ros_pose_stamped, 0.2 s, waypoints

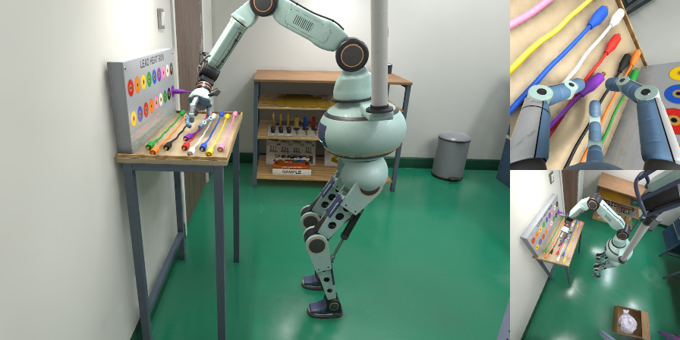R 561 103 876, 12 73 -67, 91 18 37, 33, tips 0 -25 147, 22 12 147, -21 12 146. Base. Camera 273 1530 1245, 4 -93 -36, -100 -4 1
pose: {position: {x: 0.5611, y: 0.1030, z: 0.8763}, orientation: {x: -0.523, y: -0.749, z: -0.367, w: 0.175}}
gripper: {position: 0.0335}
thumb: {thumb_x: 0.0000, thumb_y: -0.0248, thumb_z: 0.1466}
index: {index_x: 0.0219, index_y: 0.0124, index_z: 0.1469}
middle: {middle_x: -0.0210, middle_y: 0.0121, middle_z: 0.1463}
base: {forward: 0.0000, left: 0.0000, turn_left: 0.000}

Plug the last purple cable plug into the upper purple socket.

pose: {position: {x: 0.5737, y: 0.1226, z: 0.8597}, orientation: {x: -0.523, y: -0.749, z: -0.367, w: 0.175}}
gripper: {position: 0.0336}
thumb: {thumb_x: 0.0000, thumb_y: -0.0244, thumb_z: 0.1466}
index: {index_x: 0.0218, index_y: 0.0119, index_z: 0.1463}
middle: {middle_x: -0.0213, middle_y: 0.0123, middle_z: 0.1464}
base: {forward: 0.0001, left: 0.0000, turn_left: 0.000}
